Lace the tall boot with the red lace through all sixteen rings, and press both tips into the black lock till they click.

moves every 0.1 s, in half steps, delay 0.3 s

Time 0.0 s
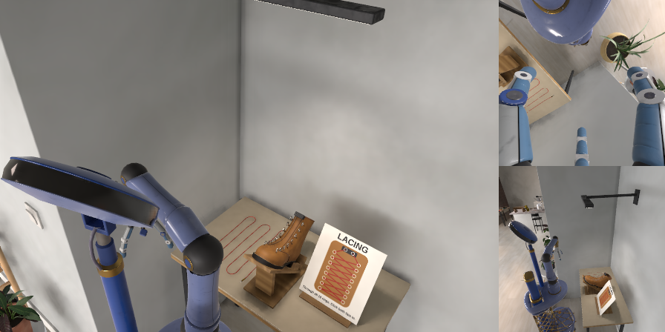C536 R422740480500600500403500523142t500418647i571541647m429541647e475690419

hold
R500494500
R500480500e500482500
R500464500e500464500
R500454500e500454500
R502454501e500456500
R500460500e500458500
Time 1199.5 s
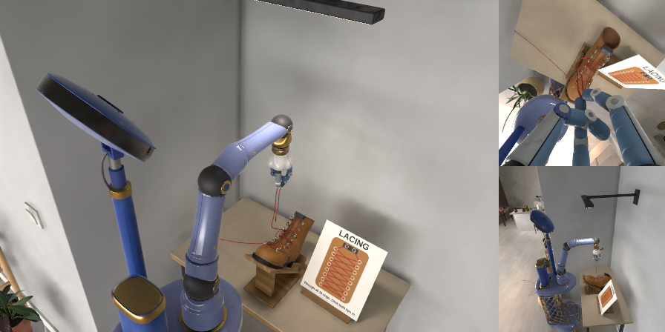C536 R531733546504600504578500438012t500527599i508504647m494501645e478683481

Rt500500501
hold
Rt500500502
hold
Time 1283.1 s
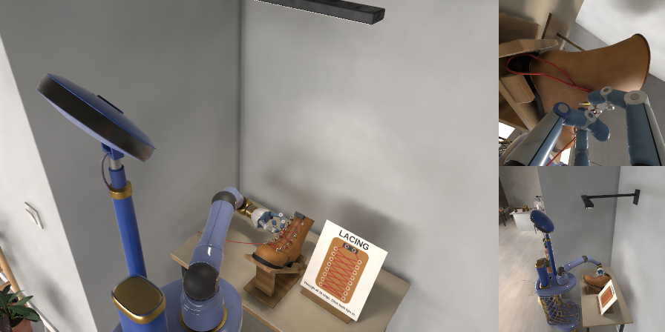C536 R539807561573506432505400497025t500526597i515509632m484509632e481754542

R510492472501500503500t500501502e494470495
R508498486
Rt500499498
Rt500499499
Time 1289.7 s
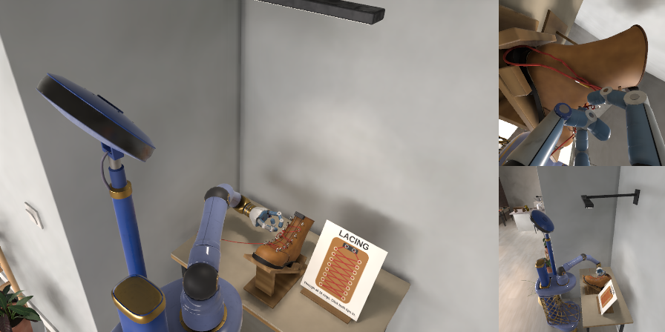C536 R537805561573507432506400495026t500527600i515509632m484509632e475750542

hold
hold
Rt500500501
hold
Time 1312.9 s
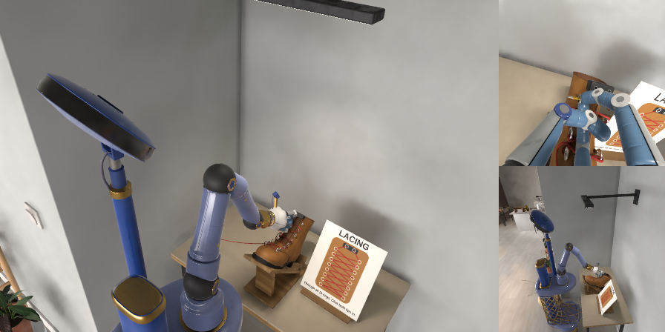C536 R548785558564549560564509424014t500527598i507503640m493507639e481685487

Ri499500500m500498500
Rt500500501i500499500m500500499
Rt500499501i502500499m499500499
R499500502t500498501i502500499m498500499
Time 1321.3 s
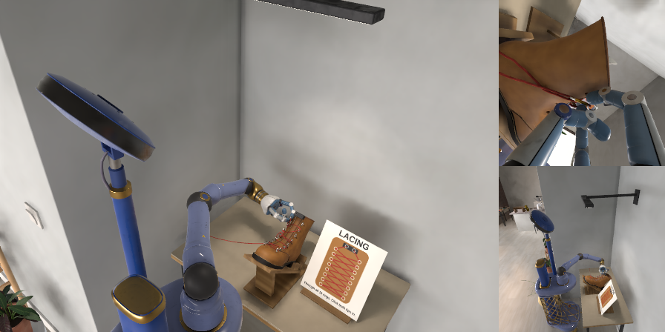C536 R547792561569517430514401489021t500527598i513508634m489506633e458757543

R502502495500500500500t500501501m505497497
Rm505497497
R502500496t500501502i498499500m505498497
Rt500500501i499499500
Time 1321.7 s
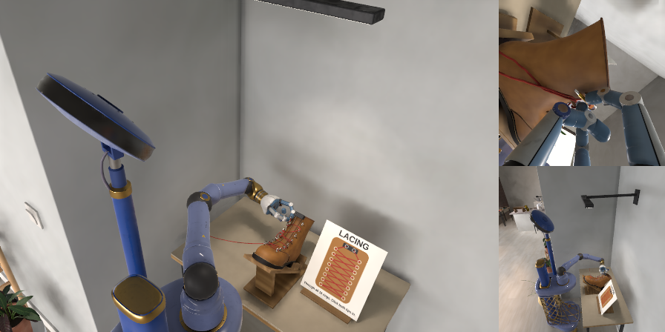C536 R547792561569517430514401490014t500527598i511506634m494503632e458757543

Rt500499499
Rt500499499
Rt500499499
Rt500500499
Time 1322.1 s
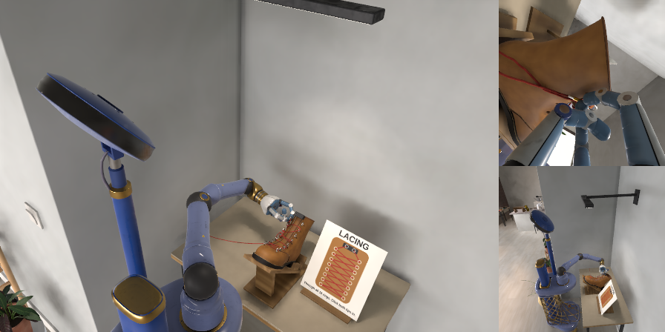C536 R547792561569517430513401490012t500528599i510505634m497501630e457757543

hold
hold
R500500500t500490516i495498498m497503503
R497500503t500464533i500501498m492505503
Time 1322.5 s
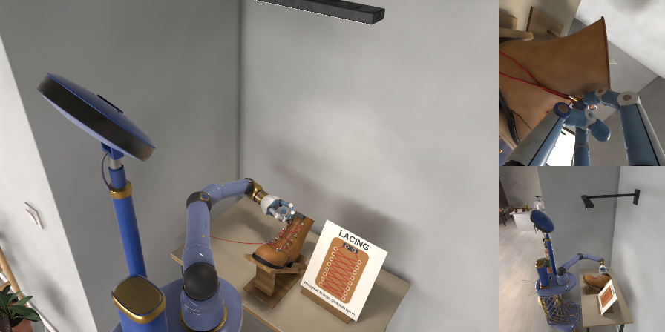C536 R547792561569517430513401490011t500527598i510505634m497501630e457757543

R493498506498496495500t500461529i504503498m489507502
R492498507495492491500t500469520
R493506506494494493500t500484509
R499512502t500493504
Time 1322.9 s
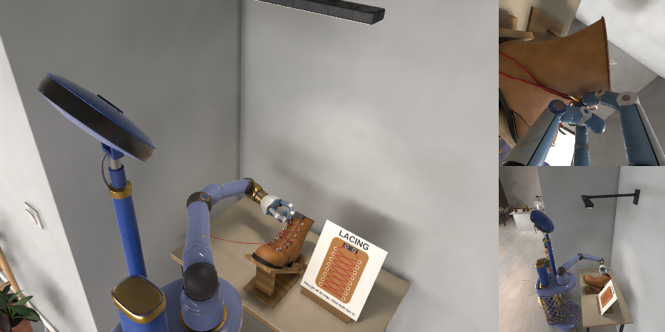C536 R547792561569517430513401490002t500508620i509505633m492503632e457757543

R501510498
R501504498
hold
hold
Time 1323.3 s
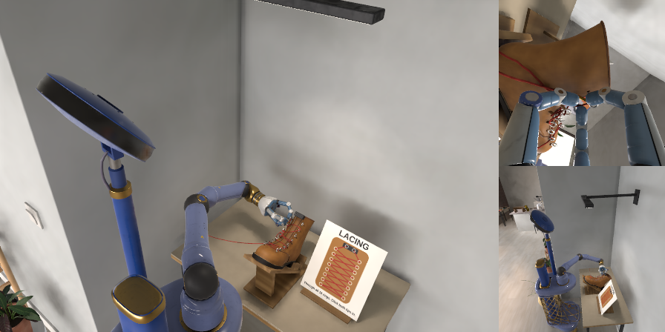C536 R546794562572512432509401493015t500485632i514507632m486508632e455760543

Rt500504503
hold
Rt500509497
Rt500510495
Rt500510494
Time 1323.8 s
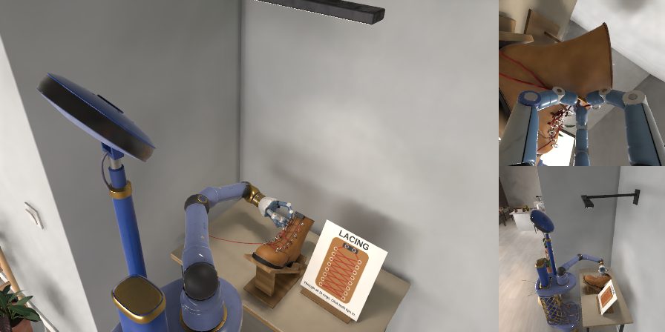C536 R546794562572512432509401493014t500487635i514508632m486508632e455760543

Rt500510494
Rt500509494
Rt500509493
Rt500509493
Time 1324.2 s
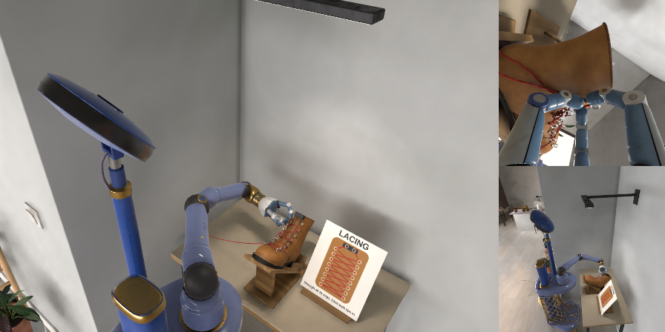C536 R546794562572512432509401493006t500499629i514508632m486508632e455760543

Rt500508492
Rt500508492
Rt500508492
Rt500507492
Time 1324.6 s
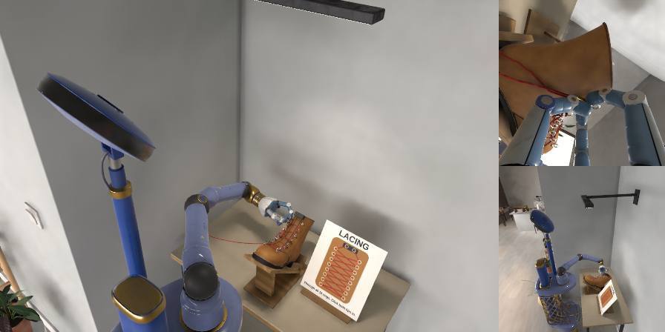C536 R546794562572512432509401493011t500508621i514508632m486508632e455760543

R504506495t500507491
R506510492t500506491
R505508494t500506492
Rt500506492
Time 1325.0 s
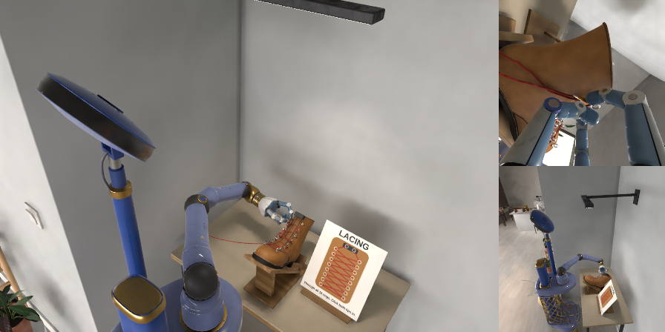C536 R546794562572512432509401493017t500518611i514508632m486508632e455760543

hold
hold
Rt500502499
R501500498t500501501
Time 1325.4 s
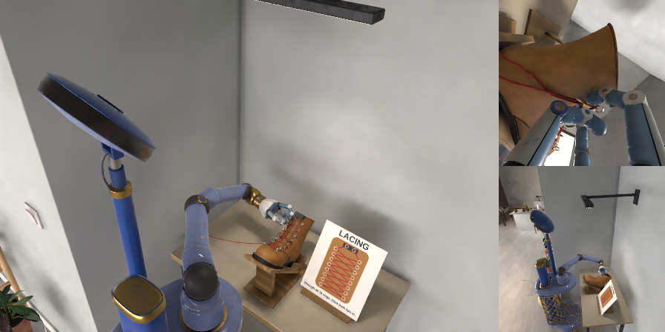C536 R547795561572512432509401493022t500525601i514508632m486508632e455760543

R503500497t500501501
R503500497t500499498
R503500497t500499499
R502500496t500499499
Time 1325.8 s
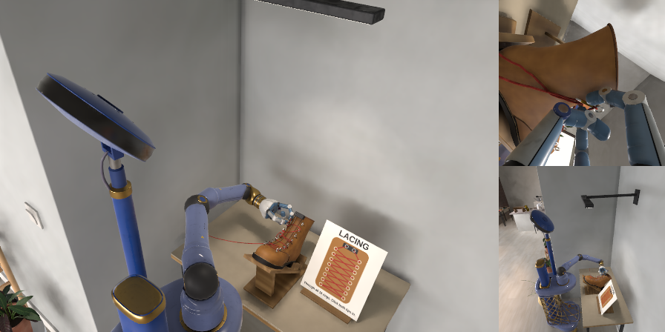C536 R547795561572512432509401493024t500528600i514508632m486508632e455760543

R503500497t500500499
R504500495t500500499
hold
R500500500t500500501
Rt500501502
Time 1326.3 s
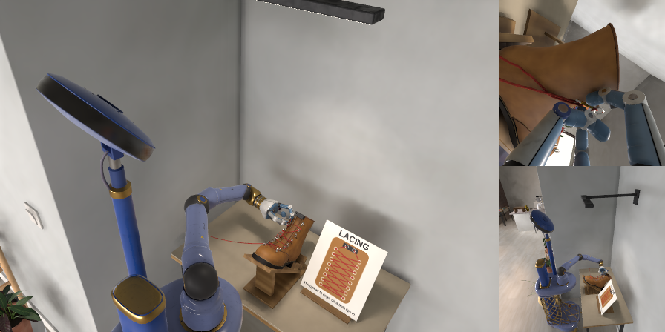C536 R547796560572512432509401493023t500527598i513507631m486508632e455760543

hold
hold
Rt500499498
Rt500499499
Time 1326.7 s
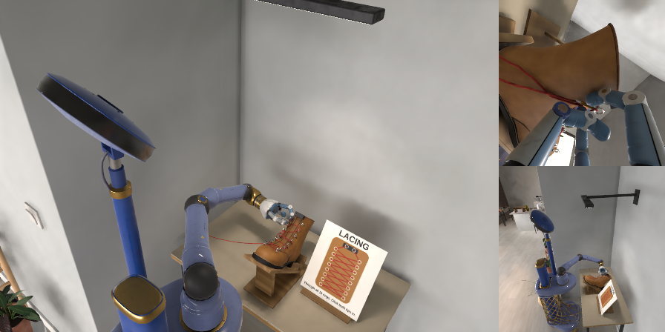C536 R547796560572512432509401493023t500527599i513508631m486508632e455760543

Rt500499499
R501500498504494502500t500500499
R502500496505486502500
R501500494507482503500t500501500
R501502494506482505500t500500501
R502500496505488504500t500500502
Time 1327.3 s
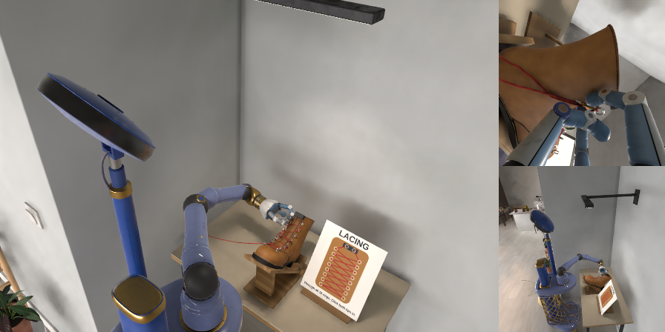C536 R547796560575514436511401491023t500527597i513508631m486508632e452758542

R503500499504494502500t500500502
R503500499
Rt500500498
Rt500499499
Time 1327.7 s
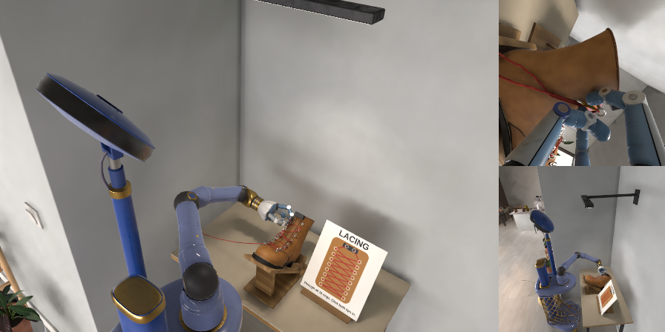C536 R547796560581517443513402489023t500527599i514508632m487508631e446754540

R503500497t500499499
Rt500500499
R504502495t500500499
Rt500501500
hold
Rt500501502
hold
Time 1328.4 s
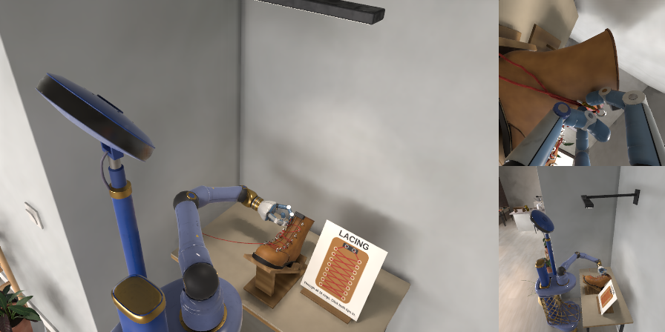C536 R547796560581518444513402489022t500527597i514508632m488508631e446754540

Ri496498501m503497501
Rt500499499
Rt500499499i497498501
hold
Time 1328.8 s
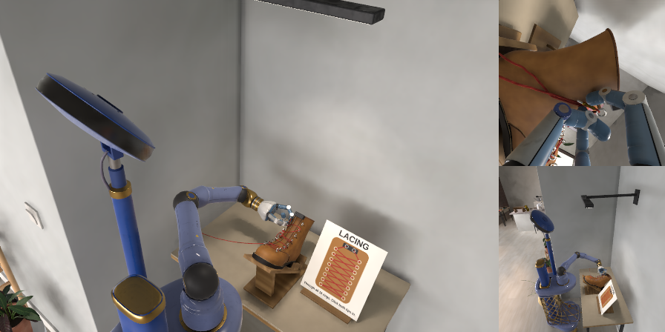C536 R547796560581518444513402489023t500528599i514508632m488508631e446754540

Rt500500499
hold
hold
Rt500500501
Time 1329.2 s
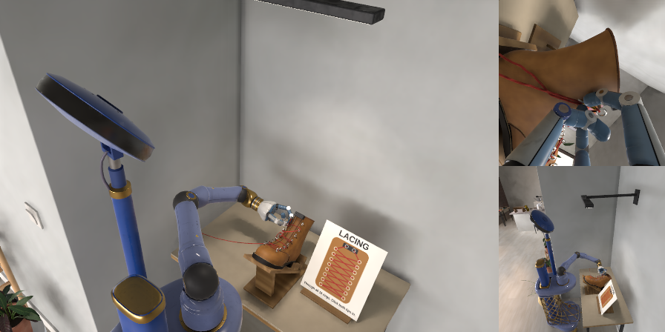C536 R547796560581518444513402489017t500527598i510506632m490506631e445754540

Rt500500502
hold
hold
Rt500500498
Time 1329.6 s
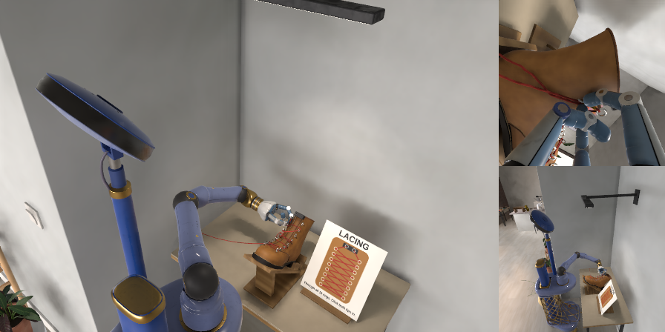C536 R547796560581518444513402489017t500527599i510506632m490506631e445754540

R505500498500498500500t500499498
R506500496501490498500
R505500494503482499500
R504500495503486499500
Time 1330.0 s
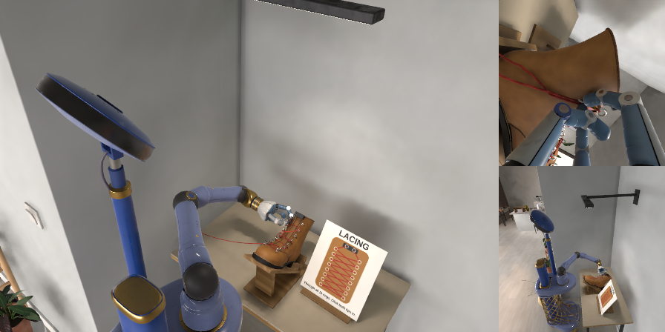C536 R547796560581518444514402489017t500527598i510506632m490506631e445754540

Rt500501500i499500500
R508502497500498500500t500501501i498499500
hold
Rt500501502i498499500
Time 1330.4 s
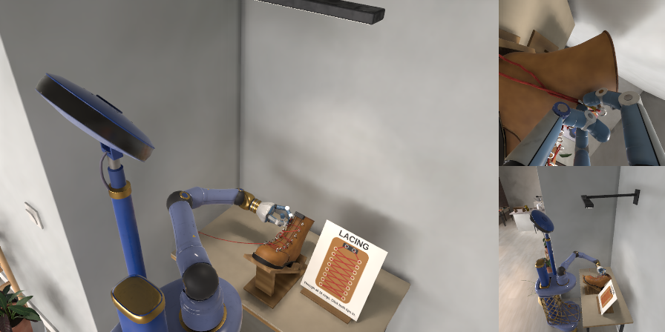C536 R547796560586517452513402489016t500527598i510505633m491505630e440753538

hold
Rt500499499i496498501m503498501
Rt500499499i496498500
Rt500499499
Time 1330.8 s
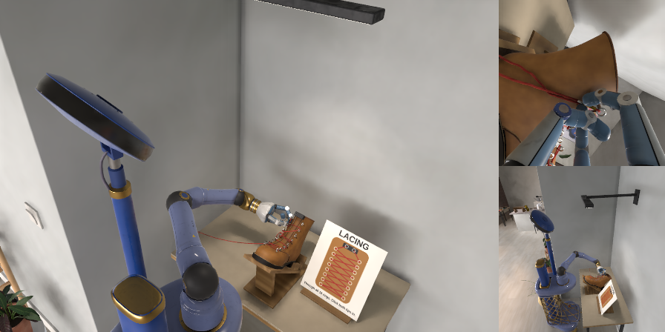C536 R547796560586517452513402489016t500528600i509505633m491505630e440753538

Rt500500499i497500499m503499500
hold
Rt500501500m502500500
Rt500500501
